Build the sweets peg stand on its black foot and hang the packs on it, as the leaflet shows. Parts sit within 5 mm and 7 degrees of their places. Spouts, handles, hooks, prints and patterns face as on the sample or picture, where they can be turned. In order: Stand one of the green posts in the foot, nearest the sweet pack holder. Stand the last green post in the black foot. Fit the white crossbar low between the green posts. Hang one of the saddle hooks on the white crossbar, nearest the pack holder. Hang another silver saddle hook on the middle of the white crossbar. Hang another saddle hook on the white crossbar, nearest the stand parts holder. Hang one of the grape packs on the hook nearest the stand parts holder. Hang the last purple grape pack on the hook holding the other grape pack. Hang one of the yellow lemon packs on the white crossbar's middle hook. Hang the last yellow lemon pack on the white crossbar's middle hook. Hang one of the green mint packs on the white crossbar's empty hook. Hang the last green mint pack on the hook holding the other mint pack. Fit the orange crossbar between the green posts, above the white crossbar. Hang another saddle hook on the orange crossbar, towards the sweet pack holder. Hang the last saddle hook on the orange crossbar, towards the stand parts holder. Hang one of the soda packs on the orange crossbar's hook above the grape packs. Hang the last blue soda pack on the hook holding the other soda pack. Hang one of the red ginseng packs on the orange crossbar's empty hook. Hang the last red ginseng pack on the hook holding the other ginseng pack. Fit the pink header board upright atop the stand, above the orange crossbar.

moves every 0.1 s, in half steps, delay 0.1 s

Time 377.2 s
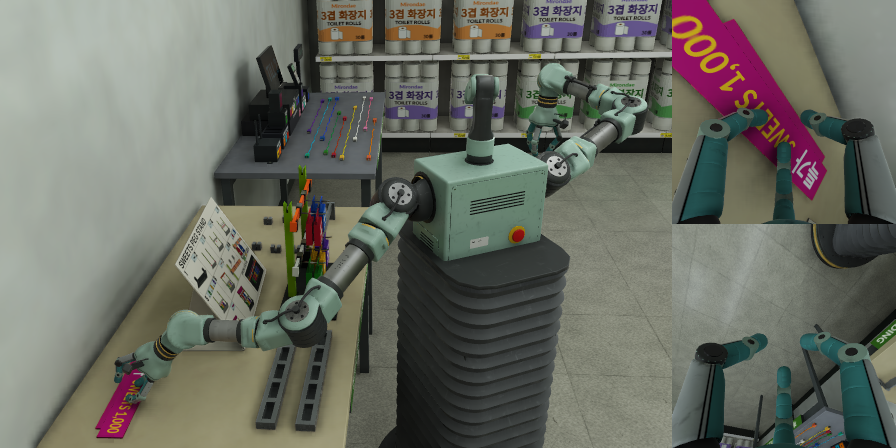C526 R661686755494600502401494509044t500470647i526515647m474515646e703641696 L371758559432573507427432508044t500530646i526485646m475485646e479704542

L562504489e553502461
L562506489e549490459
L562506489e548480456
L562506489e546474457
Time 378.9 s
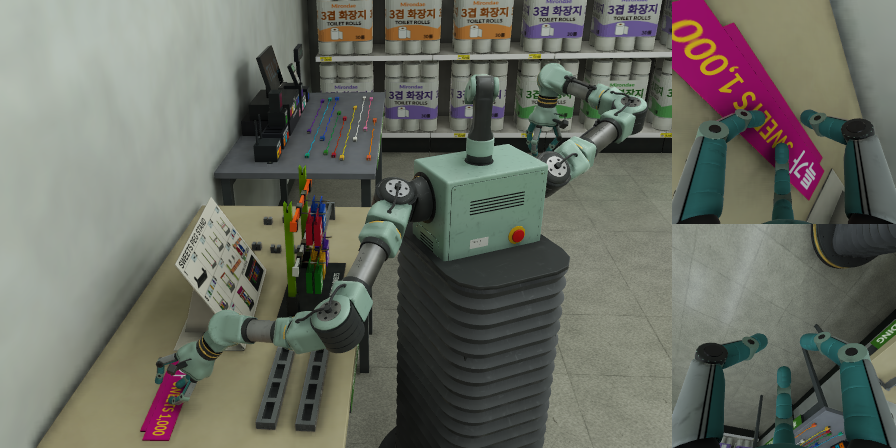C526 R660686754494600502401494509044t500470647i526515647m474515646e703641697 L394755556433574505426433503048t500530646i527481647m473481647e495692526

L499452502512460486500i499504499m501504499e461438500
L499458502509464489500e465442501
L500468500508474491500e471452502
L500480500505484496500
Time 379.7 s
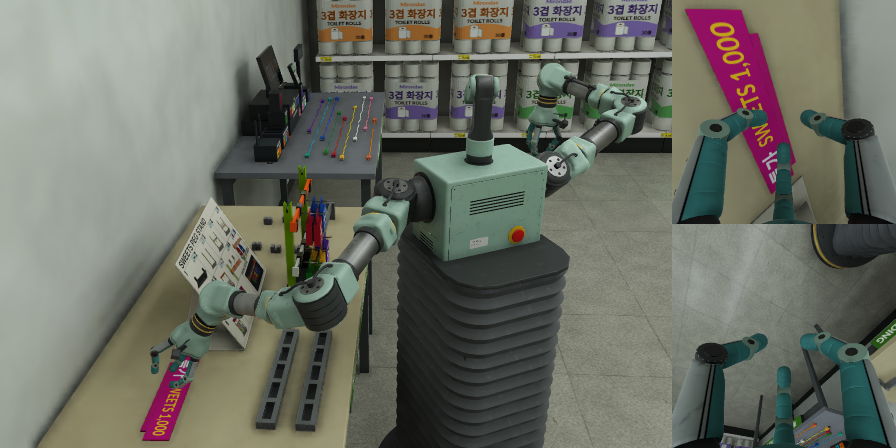C526 R661686754494600502401494509044t500470647i526515647m474515646e703641696 L394747557440580494423440478045t500530646i526485646m474484646e488681526

hold
hold
hold
L498500496
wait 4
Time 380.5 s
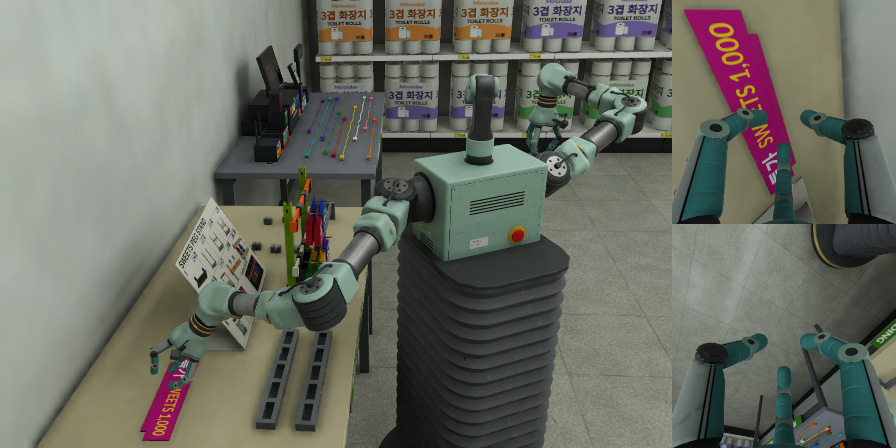C526 R660686754494600502401494509044t500470647i526515647m474515646e703641697 L393747556440580494423440478045t500530646i526485647m474484646e488681526

Lt500502501i502499501m498499501
Lt500515505i513493504m487493504
Lt500533505i529484504m471484504
Lt500542501i539478500m462478500
Lt500534496i533481496m467481496
Lt500522495
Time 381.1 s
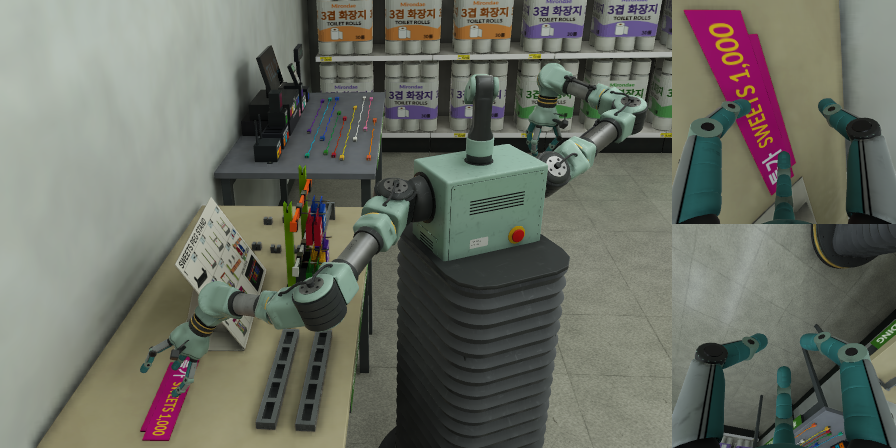C526 R660686754494600502401494509044t500470647i526515647m474515646e703641697 L393747556440580494423440478118t500567651i558467651m442467651e488681526

Lt500511497
hold
Lt500502499
L499496495501498498500t500487500i493504500m507504500
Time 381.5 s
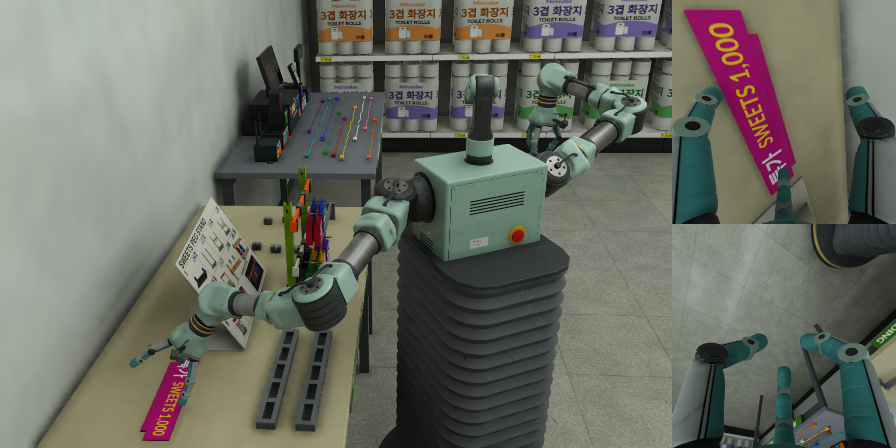C526 R660686754494600502401494509044t500470647i526515647m474515646e703641697 L393747556440580494423440478142t500583647i571459647m429459647e488681526

L496490486502492497500i490506500m510506500e490480501
L490488478506482494500t500488500i490506500m510506500e481470505
L483486469509470489500t500493499i491505499m509505499e471464511
L480492467510462487500t500494500i491505500m509505500e461474519
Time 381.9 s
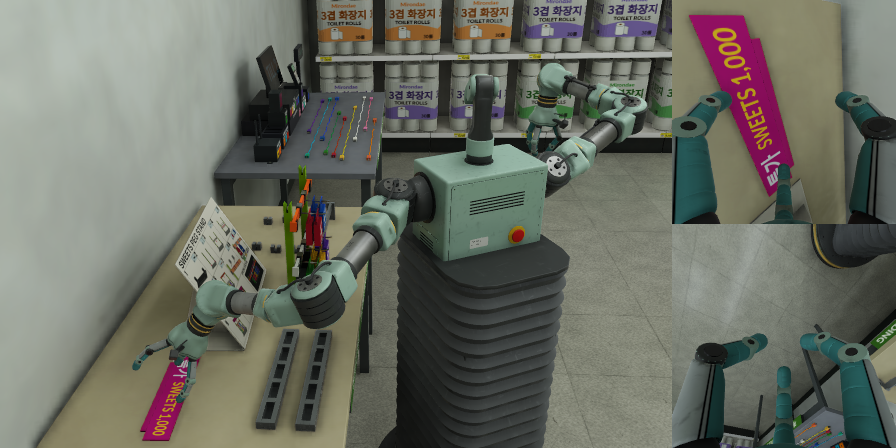C526 R661686754494600502401494509044t500470647i526515647m474515646e703641697 L393746554442581492423442472123t500569647i560465647m440465647e485677527

L479496469512458486500t500495500i490505500m510506500
L482502476513456485500t500495500i491505500m509505500
L483506481513456485500t500493500i496502500m504502500
L486510488512456484500t500492500i497502500m503502500
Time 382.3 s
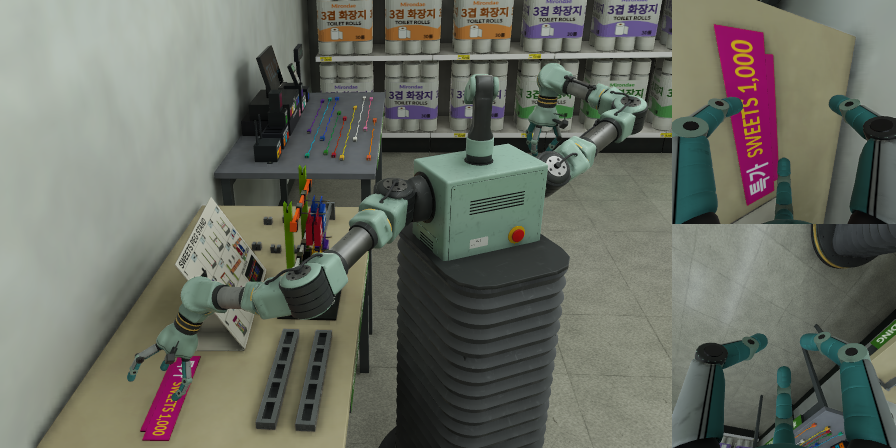C526 R660686755494600502401494509044t500470647i526515647m474515646e703641697 L390745549450586486427450453104t500563647i550471647m450471647e480676530

L489514491511456485500t500501500i496502500m504502500
L494516499512456484500t500492500i482511498m518510498
L498516503513456485500t500497500i499501500m501501500
L502512508513456485500t500497500i501500500m499500500
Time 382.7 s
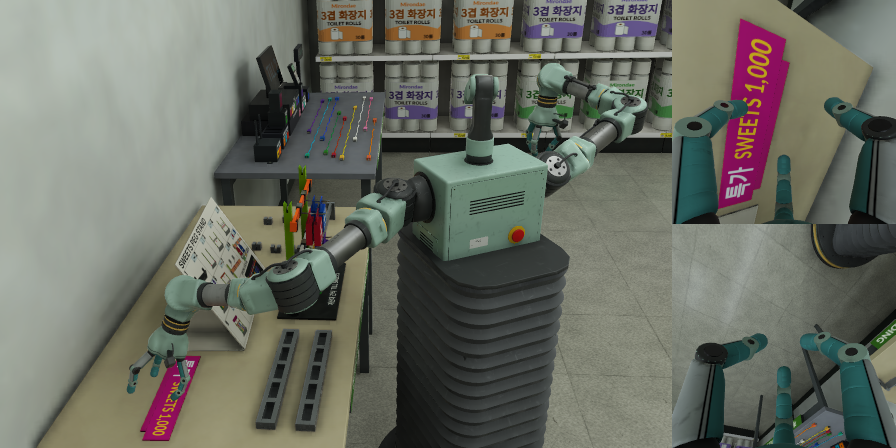C526 R660686754494600502401494509044t500470647i526515647m474515646e703641696 L388749548465591481439462430082t500555647i539477646m460477646e471676536

L507508508512456486500t500500499i508495501m492495501
L508504509511456485500i505497500e471506530
L510502510512456484500m497498500
L510502510513456485500
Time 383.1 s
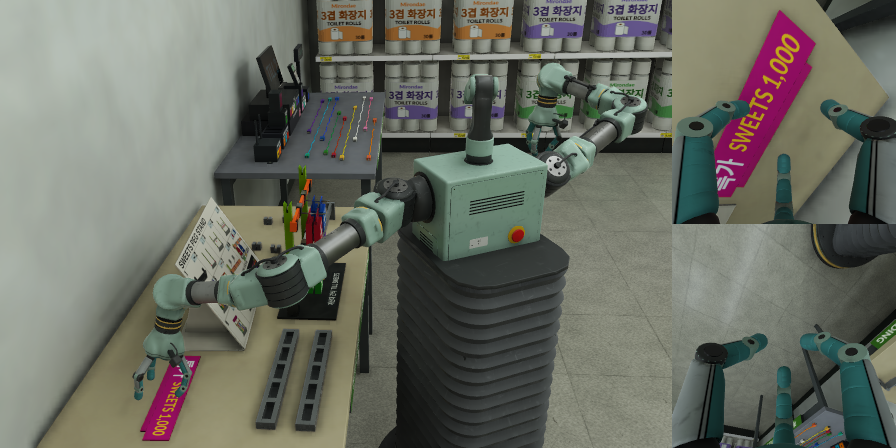C526 R660686754494600502401494509044t500470647i526515647m474515646e703641696 L389750549477595480457472414091t500554646i546473647m454473647e466676541

L510500510513456485500
L511498509513456485500
L509496508512458484500t500500501
L508496507511462485500
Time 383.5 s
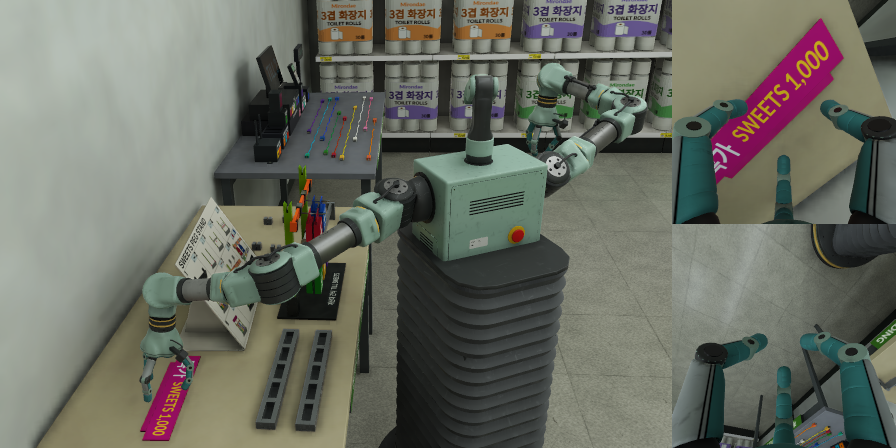C526 R660686754494600502401494509044t500470647i526515647m474515646e703641696 L391751551491598484478482404092t500554646i547473647m453473647e462676546

L508496507509470489500
L505498503506480494500
L504498500
hold
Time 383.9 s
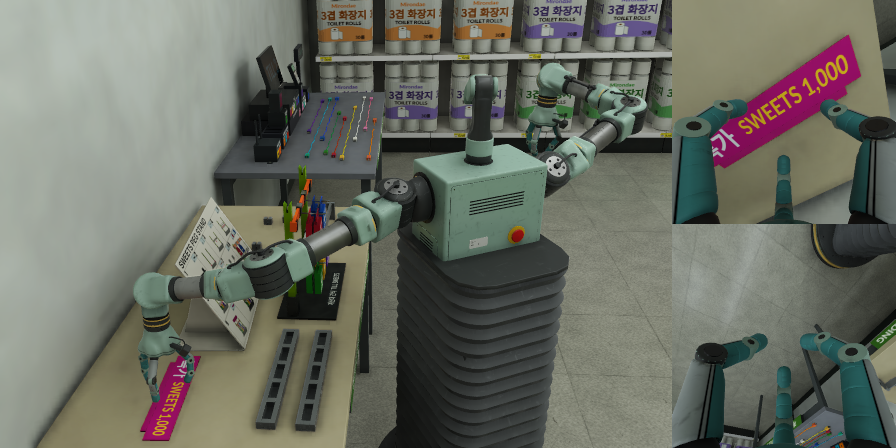C526 R660686755494600502401494509044t500470647i526515647m474515646e703641696 L392751553499599487492487401092t500554647i547473647m453473647e460676549

hold
L503496499500500500500
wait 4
L501498498
hold
hold
hold
L502504497
L502514497501498498500
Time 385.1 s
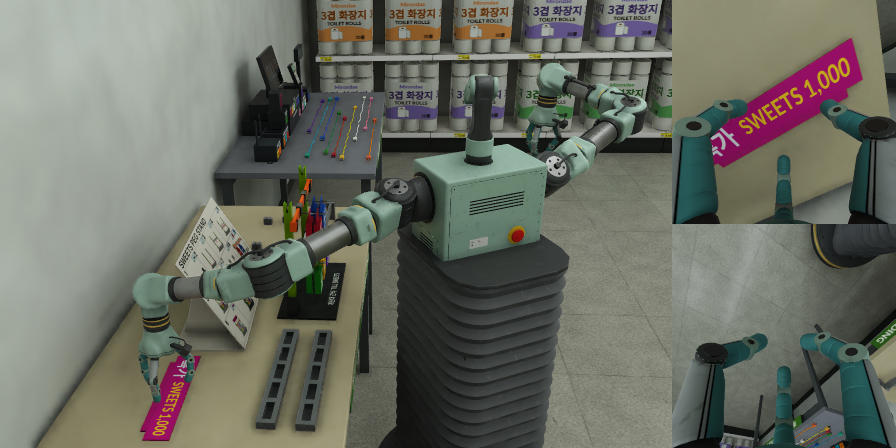C526 R660686754494600502401494509044t500470647i526515647m474515646e703641696 L392751553499599488494488401092t500554647i547473647m453473647e460676549

L503524495
L501530494502498497500
L503528495
L502524497
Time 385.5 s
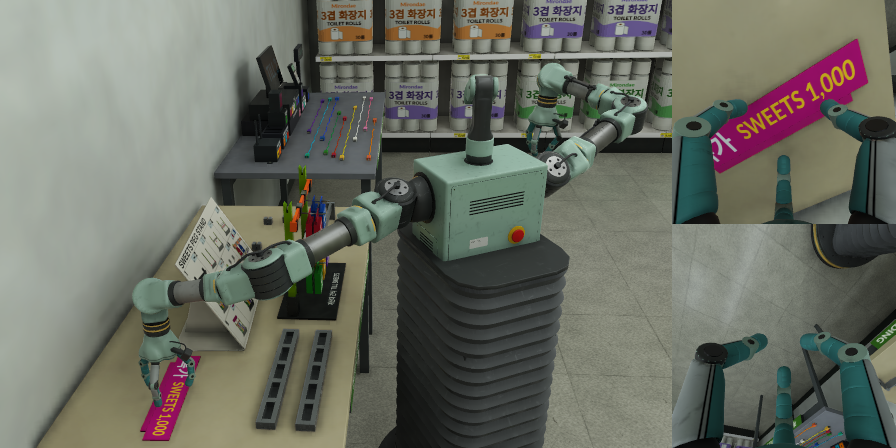C526 R660686754494600502401494509044t500470647i526515647m474515646e703641696 L392755552501599488495488401092t500554647i547473647m453473647e459678551

L502520497
L502518497
L503516499
L503512499
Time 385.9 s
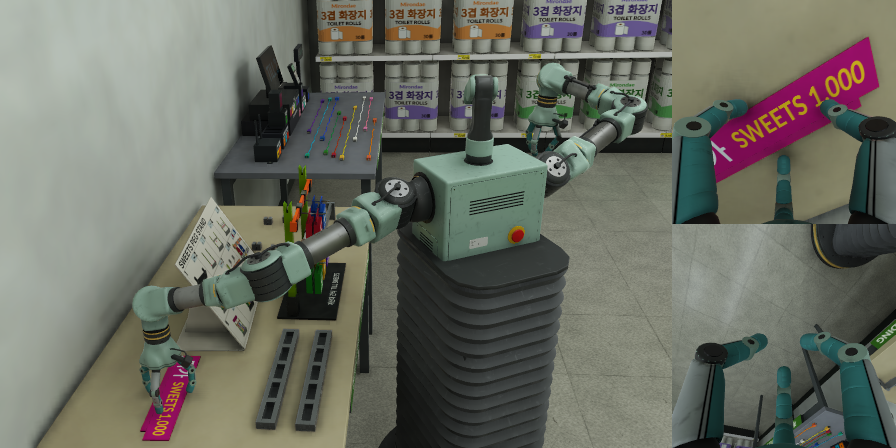C526 R660686754494600502401494509044t500470647i526515647m474515646e703641696 L392759552501599489495489401092t500554647i547473647m453473647e458680552

hold
hold
L502504497
L502504497
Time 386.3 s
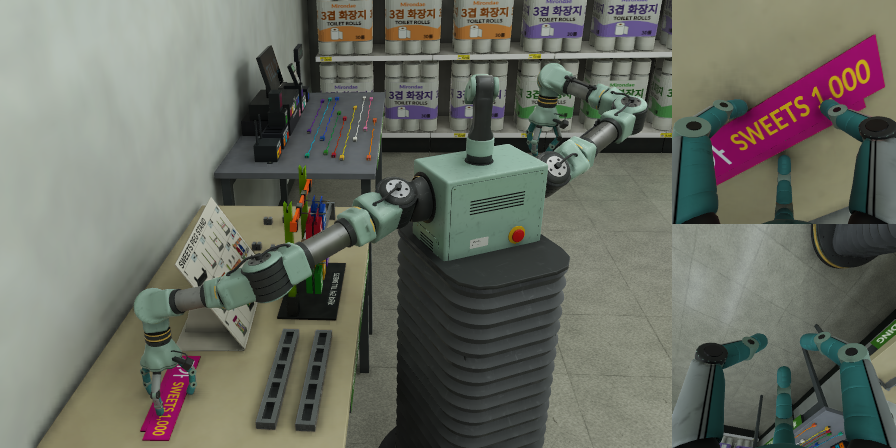C526 R661686755494600502401494509044t500470647i526515647m474515646e703641696 L392760552500599489495489401092t500554647i547473647m453474646e458680552

Le501508503
hold
hold
hold
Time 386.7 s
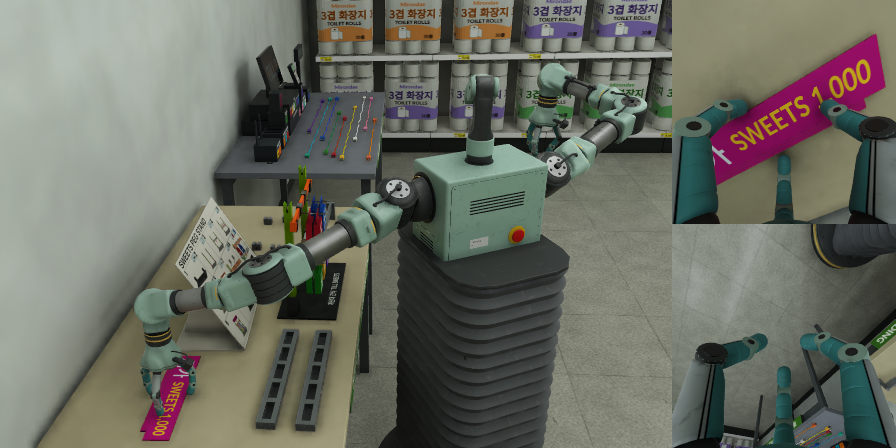C526 R661686755494600502401494509044t500470647i526515647m474515646e703641696 L392760552500599489495489401092t500554647i547473647m453473646e459681551

hold
Lt500492500i493504500m508504501
Lt500489498i490506498m511506497
Lt500489497i490506497
Lt500499500i498501500m502501501
Lt500493498i491504499m508504501
